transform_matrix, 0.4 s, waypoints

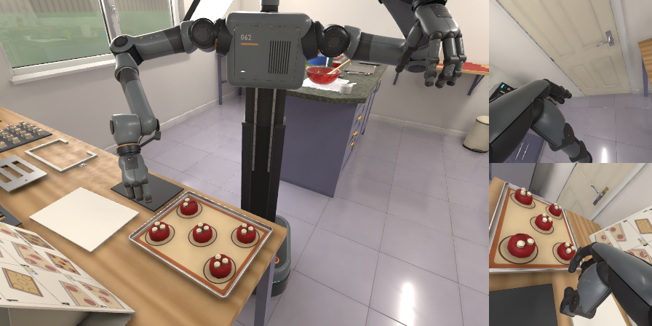R 517 -318 61, 0 1 -100, 88 48 1, 15, tips 17 25 108, 26 68 109, 6 44 75, -13 40 66. L 440 358 445, 0 -2 -100, -97 -24 1, 96, tips 17 13 122, 29 -106 123, 6 -107 125, -18 -107 121. Base. Camera 1081 56 572, -84 -11 -53, -14 99 2
right matrix: -0.478 0.878 0.003 0.517 0.878 0.478 0.012 -0.318 0.009 0.008 -1.000 0.061; gripper: 0.015; thumb: 0.017 0.025 0.108; index: 0.026 0.068 0.109; middle: 0.006 0.044 0.075; ring: -0.013 0.040 0.066
left matrix: 0.243 -0.970 -0.002 0.440 -0.970 -0.243 -0.016 0.358 0.015 0.006 -1.000 0.445; gripper: 0.096; thumb: 0.017 0.013 0.122; index: 0.029 -0.106 0.123; middle: 0.006 -0.107 0.125; ring: -0.018 -0.107 0.121
base: 0.000 0.000 0.000

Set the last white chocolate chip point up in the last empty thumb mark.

right matrix: -0.016 1.000 0.000 0.393 1.000 0.016 0.012 -0.414 0.012 0.001 -1.000 0.058; middle: 0.006 0.044 0.074
left matrix: 0.243 -0.970 -0.001 0.440 -0.970 -0.243 -0.016 0.358 0.015 0.005 -1.000 0.445
